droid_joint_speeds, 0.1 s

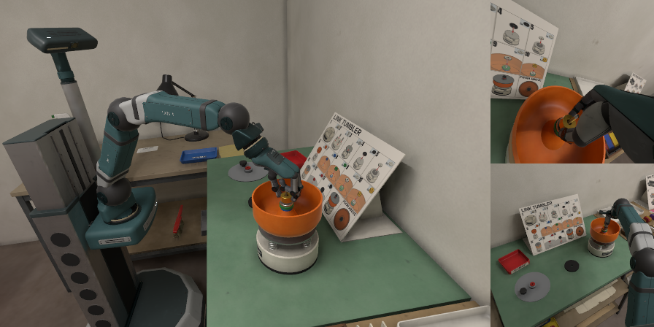R joints 29 24 71 47 11, 636 -299 191, 8 9 -99, 78 -62 0, 14, tips 16 27 124, 15 69 125, 6 44 70. Torso joints 413. Camera 519 -872 575, 3 90 -44, 99 -7 -8

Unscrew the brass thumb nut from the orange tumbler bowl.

[0.00, 0.00, 0.00, 0.00, 0.00, 1.00, -0.025, 0.000, -0.004, 0.000, 0.000, 0.000, 0.000, 0.000, 0.000, 0.000]
